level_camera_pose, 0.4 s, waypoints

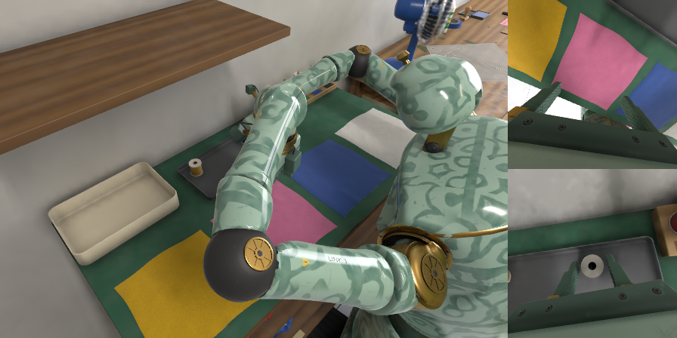R -26 647 834, -41 84 36, 66 -1 75, 50. L 45 530 494, 0 100 0, 53 0 85, 110. Base. Camera 1480, 0 69 72, 100 0 0
R493662459459584536566499575050 L511633373500600500553500585110 B500500500

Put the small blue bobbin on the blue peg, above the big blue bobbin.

hold
